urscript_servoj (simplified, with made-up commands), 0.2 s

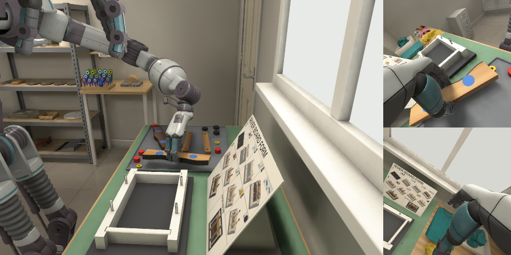R joints 74 94 -43 125 -96 76 -146, 497 -461 532, 0 0 -100, 100 0 0, 119, tips 21 -14 152, 30 130 154, 6 130 155. L joints 71 43 -87 93 103 -54 -65, 585 91 72, 1 0 -100, 21 98 0, 43, tips 22 -26 153, 33 -88 155, 9 -89 154. Torso joints 560. Base. Camera 699 -873 561, -5 93 -36, 100 5 -1
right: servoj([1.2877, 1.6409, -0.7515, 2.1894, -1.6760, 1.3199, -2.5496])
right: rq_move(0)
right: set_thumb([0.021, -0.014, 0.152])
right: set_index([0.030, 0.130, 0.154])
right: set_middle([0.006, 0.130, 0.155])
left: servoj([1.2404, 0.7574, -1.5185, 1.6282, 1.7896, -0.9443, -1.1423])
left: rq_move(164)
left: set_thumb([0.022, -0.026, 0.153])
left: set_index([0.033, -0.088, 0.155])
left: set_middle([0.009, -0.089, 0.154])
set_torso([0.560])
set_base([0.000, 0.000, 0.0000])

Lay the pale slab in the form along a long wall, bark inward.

right: servoj([1.2850, 1.6402, -0.7543, 2.1889, -1.6774, 1.3178, -2.5493])
left: servoj([1.2827, 0.6900, -1.5217, 1.6106, 1.8391, -1.0533, -1.2320])
left: rq_move(195)
left: set_thumb([0.023, -0.048, 0.148])
left: set_index([0.032, -0.076, 0.152])
left: set_middle([0.008, -0.078, 0.151])
